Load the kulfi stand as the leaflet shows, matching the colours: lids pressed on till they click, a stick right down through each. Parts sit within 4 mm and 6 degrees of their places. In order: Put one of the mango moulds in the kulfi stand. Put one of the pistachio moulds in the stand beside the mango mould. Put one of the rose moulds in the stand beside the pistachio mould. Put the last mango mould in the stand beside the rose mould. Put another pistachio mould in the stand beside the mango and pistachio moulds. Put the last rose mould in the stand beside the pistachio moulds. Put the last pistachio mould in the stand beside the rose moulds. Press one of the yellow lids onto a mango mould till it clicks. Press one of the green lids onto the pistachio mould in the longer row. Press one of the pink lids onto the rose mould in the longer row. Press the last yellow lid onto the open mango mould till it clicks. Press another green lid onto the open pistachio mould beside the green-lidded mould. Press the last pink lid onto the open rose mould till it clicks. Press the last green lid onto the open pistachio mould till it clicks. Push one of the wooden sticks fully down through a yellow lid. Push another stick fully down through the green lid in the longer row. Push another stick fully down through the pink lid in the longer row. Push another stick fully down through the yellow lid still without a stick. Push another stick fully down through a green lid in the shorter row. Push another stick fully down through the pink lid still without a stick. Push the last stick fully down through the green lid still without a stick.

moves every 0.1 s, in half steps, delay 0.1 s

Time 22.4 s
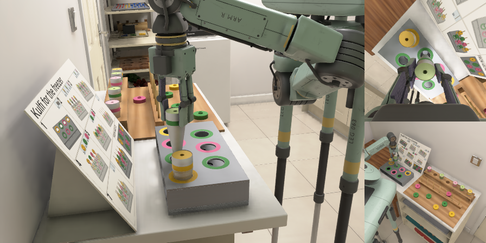C522 R493566425500600500415500552042e577538414

R500536503
R501552501
R501560499
R500552500
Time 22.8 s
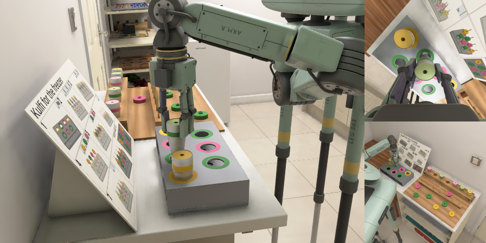C522 R493575426500600500415500552042e578541412

R500542500
R500526500
R500516500
R500508500
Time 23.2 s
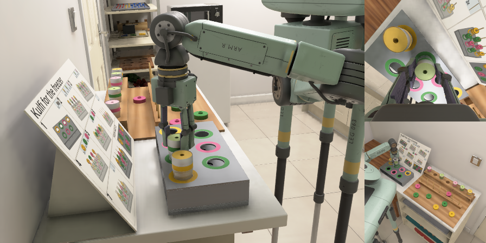C522 R493583426500600500415500552042e579546411

hold
hold
R500500500500500500518
hold
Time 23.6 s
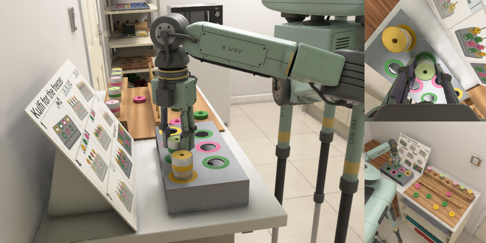C522 R493583426500600500415500552042e579546410

hold
hold
hold
hold
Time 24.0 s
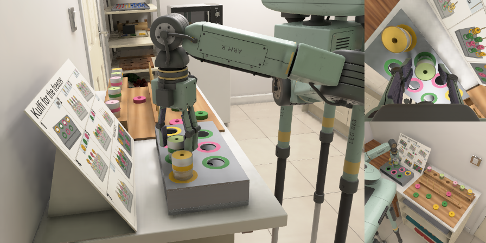C522 R493583426500600500415500552060e579546410

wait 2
R500482500
R499464501
R497454506500496500500
R492456512501494499500
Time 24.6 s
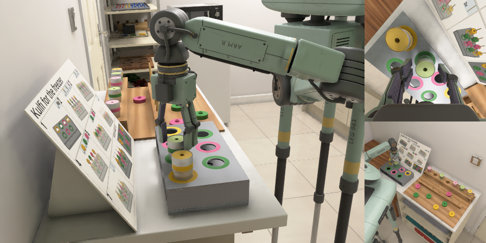C522 R493580426500600500415500552060e578544411

R476460530500490500500
R461464552500488500500
R449468572500490500500
R440470586500490500500e431460531
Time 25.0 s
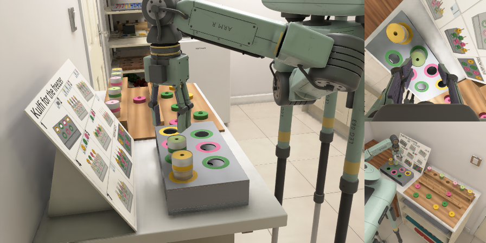C522 R488571432500600500411500546060e572538414

R439476587500490500500e428462537
R439478590500492500500
R436480593500492500500
R434480591500492500500e409500538
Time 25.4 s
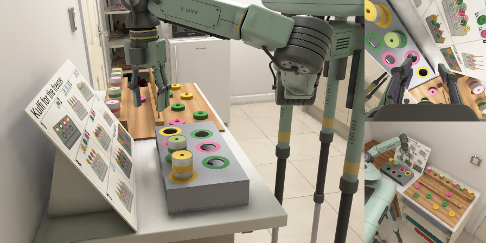C522 R475565451501600500408501540060e556531422

R434482591501492501500e409506541
R437486588500492503500
R436486593500492503500
R436486593501492501500
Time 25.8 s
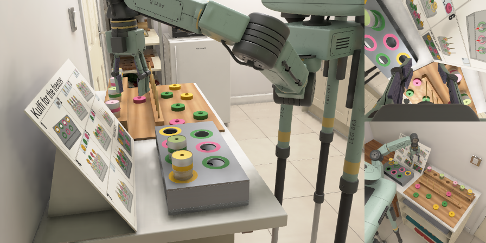C522 R461561470501600500406501534060e537529431

R437490588500490500500
R442496581499490501500
R451504570500490503500
R461512552500490503500
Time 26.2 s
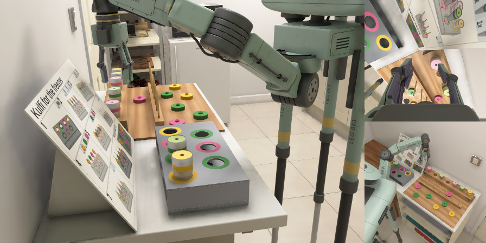C522 R448559489501600500404501527060e522528447

R478526529501492501500
R490540512501494501500
R496544501
R500540500499498501500
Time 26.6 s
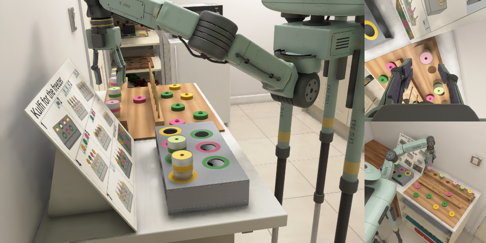C522 R443564497501600500402501521060e516530452

R501528499500498500500
R500516500
hold
hold
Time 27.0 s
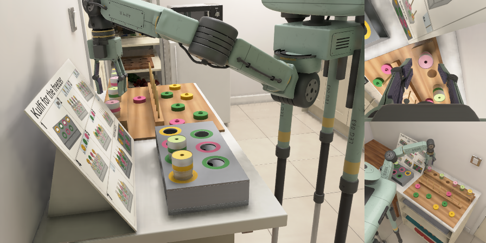C522 R443571497500600500402500520060e516532450

hold
hold
R499514499
R499532499
R499546499
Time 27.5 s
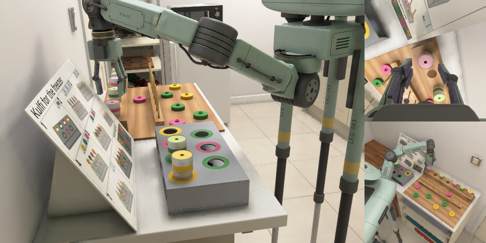C522 R442572497500600500402500520060e516533450

R500550500
R501540499
R500528500499500501478
R500514500
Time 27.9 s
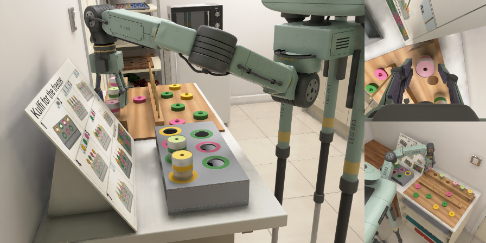C522 R442581497500600500402500520060e516537447

R500506500
hold
hold
hold
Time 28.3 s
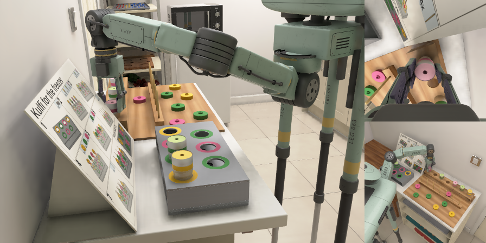C522 R442583497500600500402500520043e516537446

hold
hold
R500482500
R500460500
R500432500
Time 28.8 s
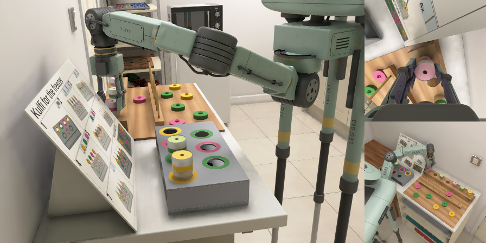C522 R442581497500600500402500520042e516537447

R501416501
R503408497500500500500
R509412492
R528432471
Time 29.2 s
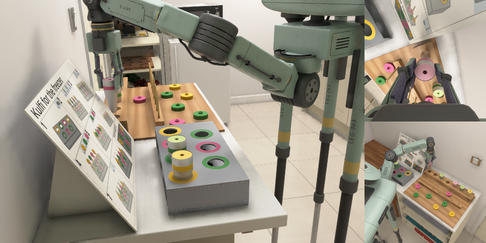C522 R443563496500600500402500520042e516530451

R547452448e537490460
R563474430e552504435
R571490420
R575502416
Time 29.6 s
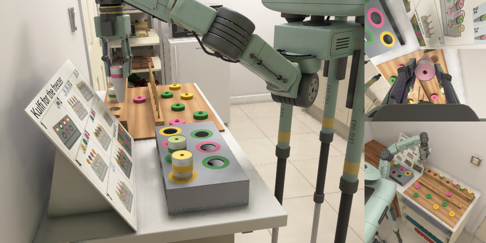C522 R454554485499600500402499520042e524527444

R577508418
R578514416
R577516418
R577518415e588518445
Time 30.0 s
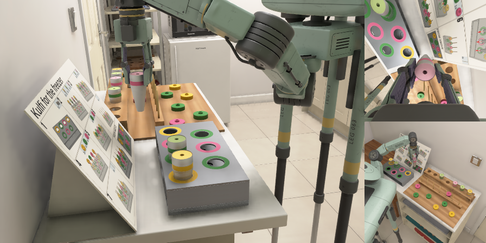C522 R470556467499600500402499520042e541529429

R574518421e591512457
R566518427e583514463
R557516438e566518471
R540516455e547518480
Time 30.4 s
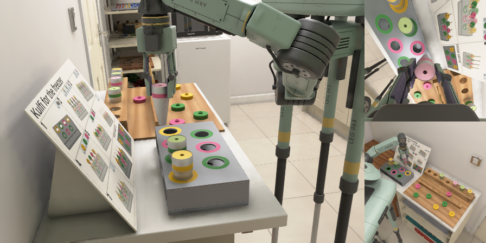C522 R485559451499600500402499520042e560533419

R528516468
R515520484
R506526495
R500524500
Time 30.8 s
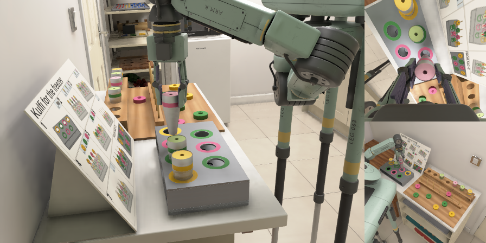C522 R490564445500600500402500520042e568537415

R500514500
hold
hold
hold
R499512501
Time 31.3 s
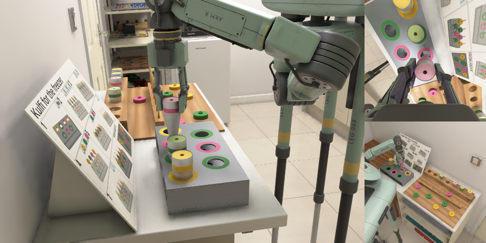C522 R490566445500600500402500520042e568538415

R499524501
R499532501
R500534500
R500542500
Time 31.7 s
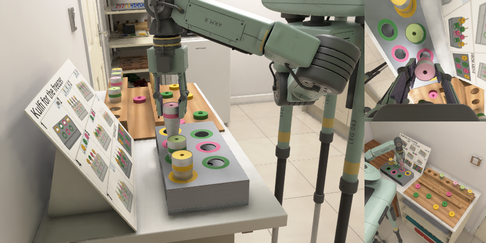C522 R490571445500600500402500520042e569540414

R500550500
R500544500
R501530501
R500520500
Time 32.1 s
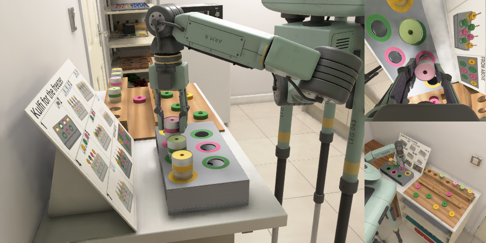C522 R490580445500600500402500520042e569545412

R500514500
hold
hold
R500502500499500499517
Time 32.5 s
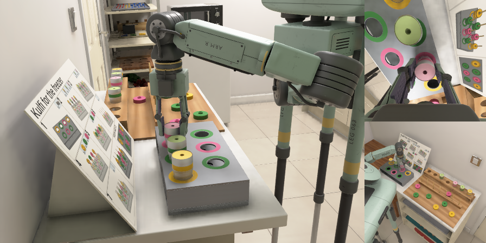C522 R490583445500600500402500520042e570547411

hold
hold
hold
hold
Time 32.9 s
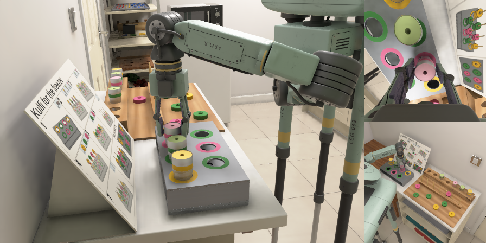C522 R490584445501600499402501520054e569547411

hold
hold
hold
R500484500
R500466500
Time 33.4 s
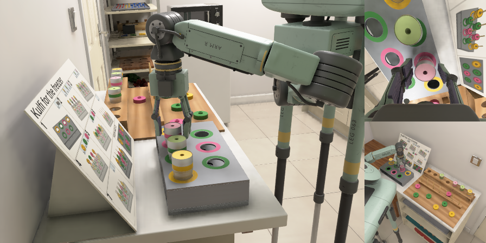C522 R490584445501600499402501520060e569547411

R500446500
R500438500
R500436500
R500444500
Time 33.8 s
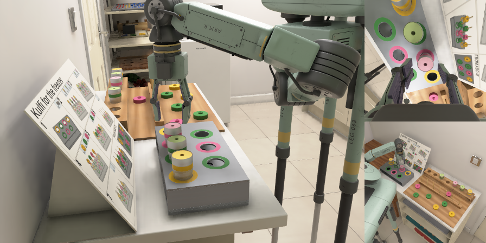C522 R490572445500600499402501520060e569542413

R500460500
R500474500
R500486500
hold
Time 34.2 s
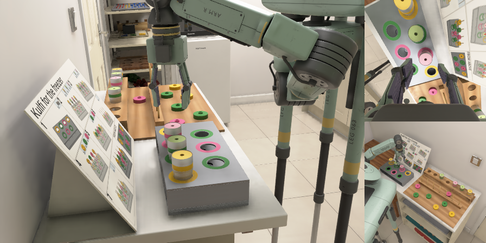C522 R490564445501600499402501520059e567537415

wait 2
B499499500
B497495501
B495489503
B492483505
